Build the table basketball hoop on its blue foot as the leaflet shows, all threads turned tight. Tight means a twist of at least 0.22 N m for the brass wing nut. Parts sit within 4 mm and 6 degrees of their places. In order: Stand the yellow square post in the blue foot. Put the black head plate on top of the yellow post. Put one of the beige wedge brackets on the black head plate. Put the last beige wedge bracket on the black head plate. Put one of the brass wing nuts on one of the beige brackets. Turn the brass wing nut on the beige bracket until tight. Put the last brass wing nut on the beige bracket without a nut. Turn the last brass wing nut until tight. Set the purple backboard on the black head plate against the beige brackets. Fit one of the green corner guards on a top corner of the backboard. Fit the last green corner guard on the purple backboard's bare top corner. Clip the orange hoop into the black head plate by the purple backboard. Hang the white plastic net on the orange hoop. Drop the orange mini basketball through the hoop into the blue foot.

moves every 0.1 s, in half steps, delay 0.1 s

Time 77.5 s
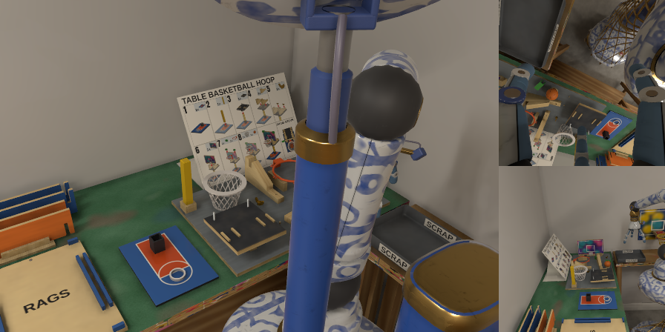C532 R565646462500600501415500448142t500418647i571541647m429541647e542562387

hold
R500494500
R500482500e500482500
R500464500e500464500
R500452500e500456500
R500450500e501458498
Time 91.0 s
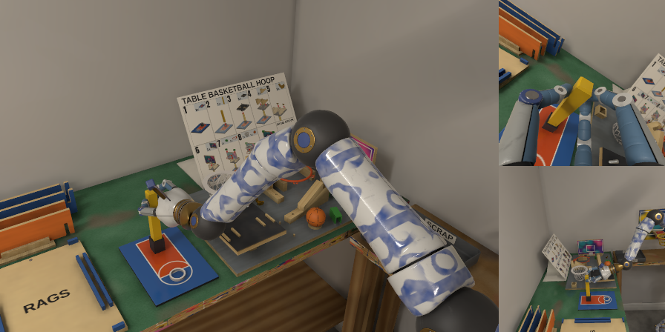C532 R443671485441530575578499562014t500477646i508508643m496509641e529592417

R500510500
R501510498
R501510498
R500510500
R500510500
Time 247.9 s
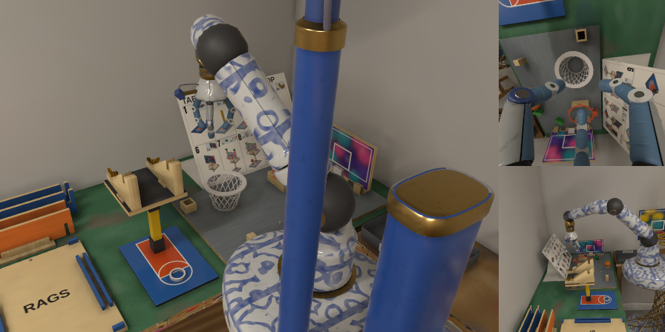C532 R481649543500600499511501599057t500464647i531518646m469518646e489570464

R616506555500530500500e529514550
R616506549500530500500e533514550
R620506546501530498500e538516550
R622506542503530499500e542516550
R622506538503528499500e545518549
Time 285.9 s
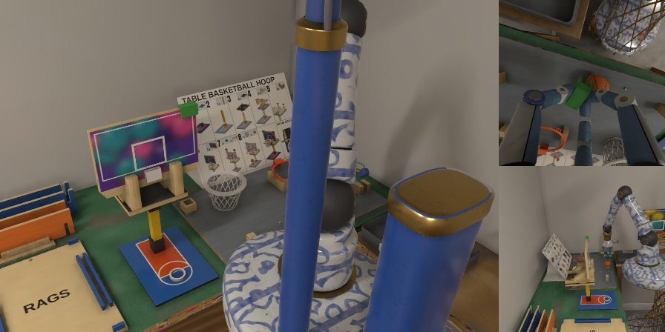C532 R553684512501600501408501461015t500479647i508510642m493510642e540553464

R418434450499470502500
R418434450497470501500i497489496m503488496
R418432450497470501500
R418432450499470502500
R418432450499468502500
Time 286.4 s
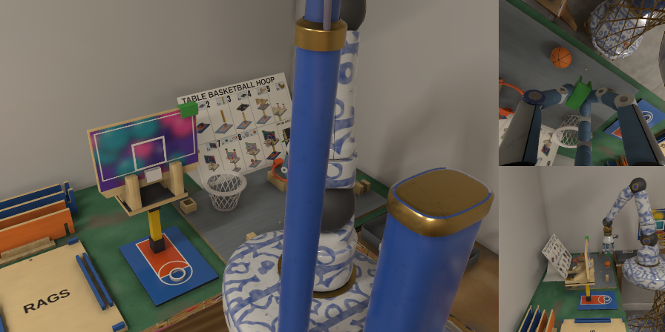C532 R531666498500600501423501437015t500478647i508510642m493510642e534545438

R418432450499470502500
R415432451499470502500
R413432455499470502500
R413432459499468502500
R411432463499468502500
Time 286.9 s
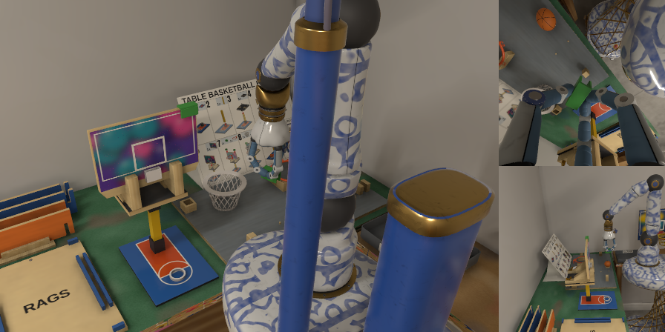C532 R508648485500600503444502417015t500478647i508510642m493510642e535544418

R410432465499470502500t500518491i498489496m502487496
R407432467499470502500
R404432473499468502500
R405432475499468502500
R403432479499470502500
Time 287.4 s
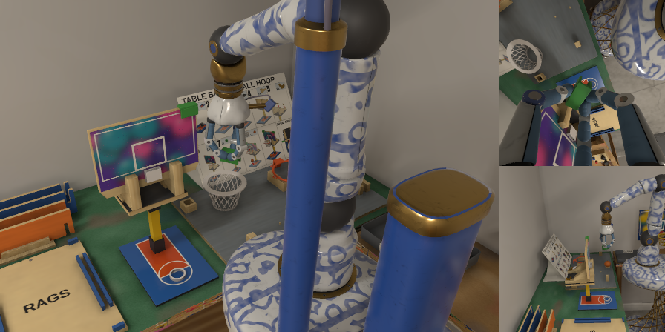C532 R484630476499600503470503405015t500478647i508509642m493510642e536544416

R404432482499470502500
R402434485499470502500
R402434487499470502500i498489497m501487496
R402432487499470502500
R401432484502470501500
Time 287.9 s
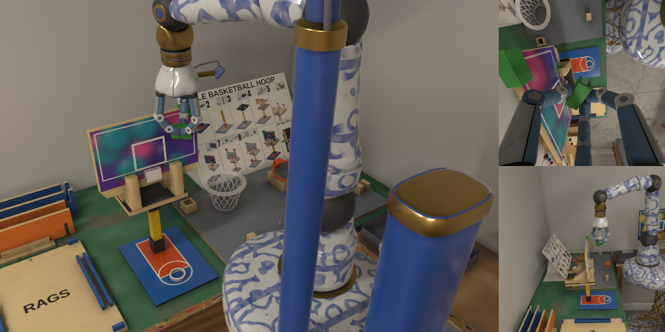C532 R459611471498600503497503400015t500478647i508509642m493509642e528544429

R401434484502470501500
R400434486499468502500t500518492i494492495m506492495
R399438488499466502500
R400452486502466501500
R411498485502460501500
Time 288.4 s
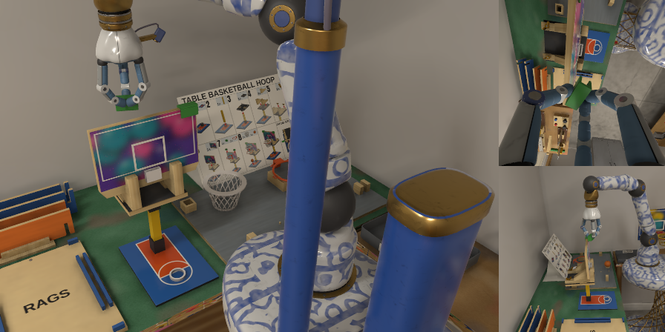C532 R433594467498600504527504404015t500478647i507510642m493510642e508551445

R429542490502456501500
R460560496502464501500
R485558499501478503500
R497534501501490503500
R500510500
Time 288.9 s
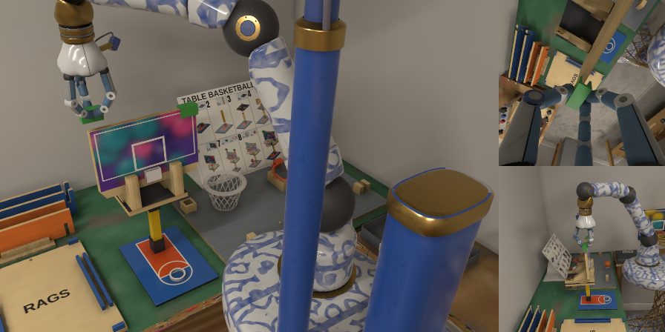C532 R420604465497600504554506416015t500479647i507510642m493510642e501555448

hold
hold
R502500501
R504502502497500501500
R505506503496500503500
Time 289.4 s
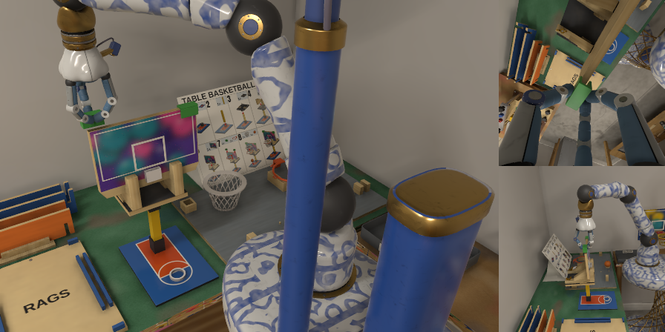C532 R420605465496600504554506416015t500479647i507510642m493510642e502554448

R507508504i495491495m505490495
R505508503499500502500
R502510501
R500510500499500502500
R500510500
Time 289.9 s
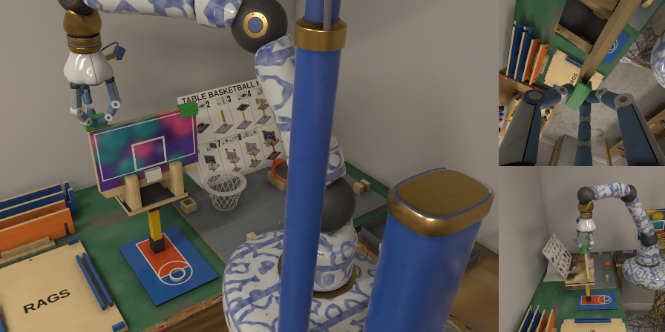C532 R421607465494600503554505416015t500478647i507510642m493510642e504553448

R503510499
R500510500
R500510500
R502512501
R504510502
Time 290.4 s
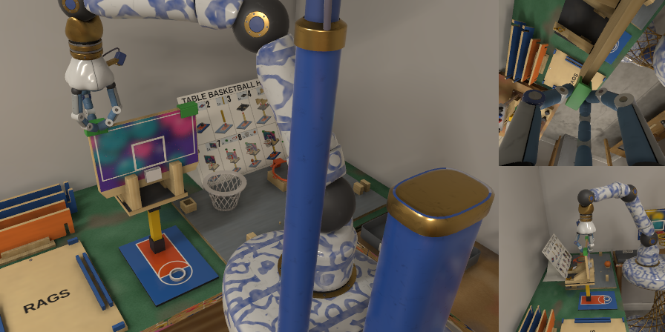C532 R421610465494600503554505416015t500478647i507510642m493510642e505553448

R504508502
R504510502
R504510502
R502508501
R502506501i496490496m505489495
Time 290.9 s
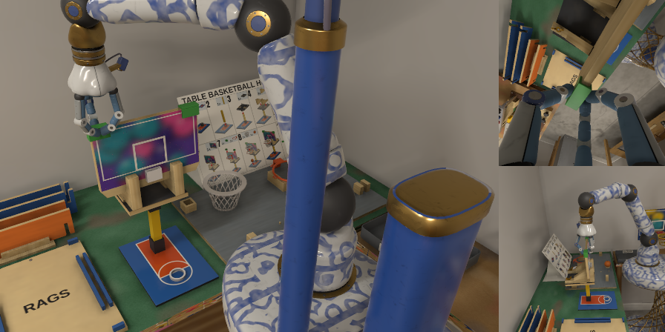C532 R422613465494600503554506416015t500478647i507510641m493510642e505553448

R500500500
R501498503
hold
hold
hold
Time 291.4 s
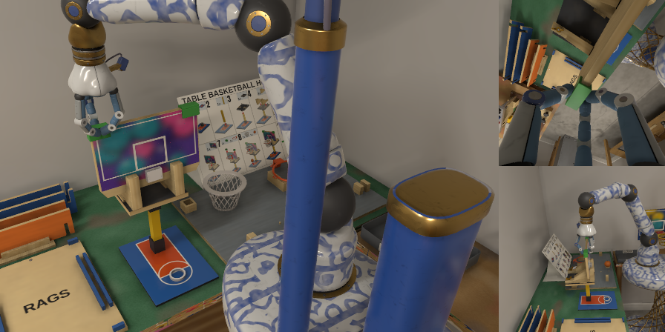C532 R422613465494600503554506416015t500478647i507510641m493510642e505553448

hold
Rt500516493i496491497m505491496
Rt500502499i508498504m493497503
Rt500471505i538519510m469514510
Rt500436496i570537499m438532503
Rt500424483i570538489m424541487
Rt500446479i555529477
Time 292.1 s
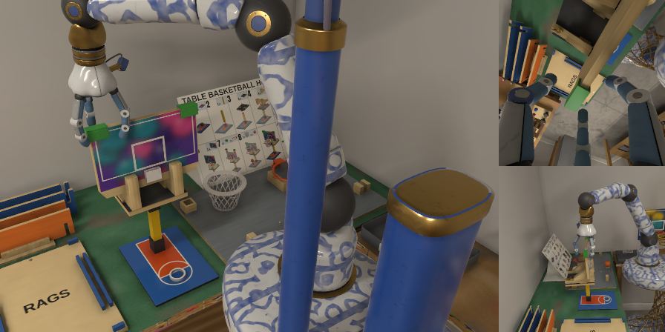C532 R422613466494600503554505416136t500420645i566540647m439537649e505553448

Rt500473484i529515482
Rt500489492i514507489m485508488
hold
Rt500494494
Rt500497497
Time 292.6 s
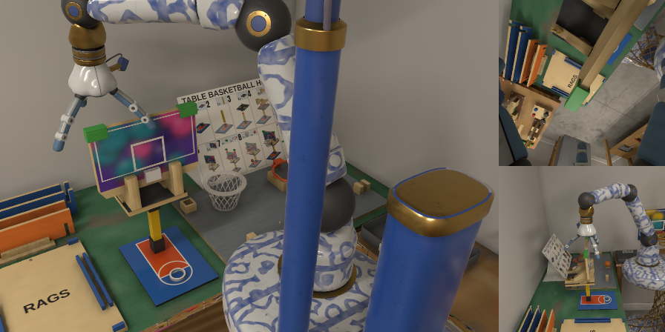C532 R422613466494600503554505416142t500392628i595555629m405555629e505553448

Rt500499498
R500498500
R500486500
R500472500t500502502i497499502m503498502
R503460499498502499500t500508507i492495506m508495506
R502448501498506499500t500512511i489494508m511493509
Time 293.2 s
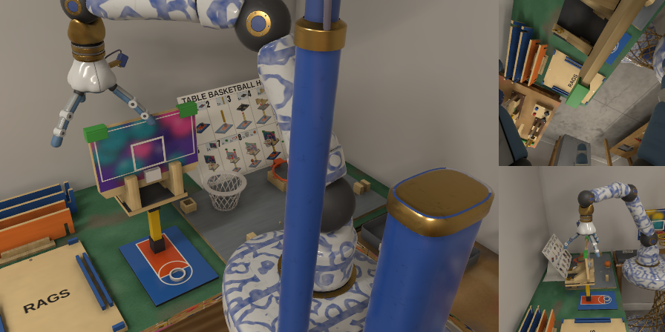C532 R422609465494600502554505416142t500393628i594554630m407554631e505553448

R504424504500514500500t500512509i490494507m511494508
R515410514498520499500t500512509i491495507m509495507
R546438543498526499500t500506504m507496505
R575478570498530499500t500504503i495497504m505497504
R592510584498530499500t500501500m503498502
